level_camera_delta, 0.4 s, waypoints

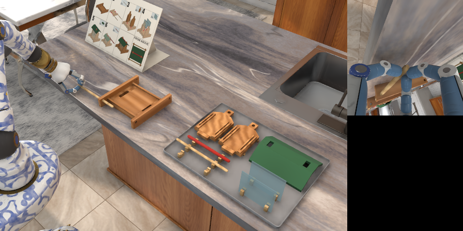R -403 999 1303, 62 77 17, 55 -58 61, 8, tips 0 -15 133, 9 7 132, -7 7 131. Base. Camera 1941, 0 67 74, 100 0 0

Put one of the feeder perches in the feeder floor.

R546501456496505496496t500503498i499497499m499498500 B500500500
